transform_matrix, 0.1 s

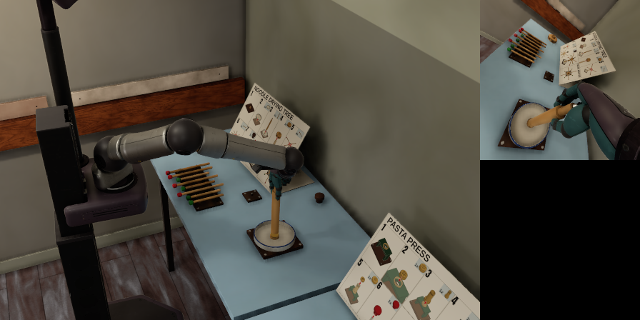R 578 -128 975, 0 0 -100, 15 99 0, 21, tips 14 27 124, 24 63 126, 6 63 125, -10 40 63, -21 40 57. Base. Camera 14 -1545 2115, 24 80 -55, 96 -30 0
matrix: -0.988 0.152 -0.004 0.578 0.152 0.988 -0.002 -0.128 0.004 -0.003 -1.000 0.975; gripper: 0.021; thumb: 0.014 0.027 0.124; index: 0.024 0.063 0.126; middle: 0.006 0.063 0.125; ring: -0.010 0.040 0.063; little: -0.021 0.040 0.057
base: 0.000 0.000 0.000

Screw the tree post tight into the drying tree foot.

matrix: -0.853 0.522 0.004 0.577 0.522 0.853 -0.001 -0.128 -0.004 0.002 -1.000 0.976; gripper: 0.006; thumb: 0.017 0.048 0.118; index: 0.022 0.051 0.122; middle: 0.006 0.055 0.121; ring: -0.010 0.040 0.061; little: -0.021 0.040 0.056
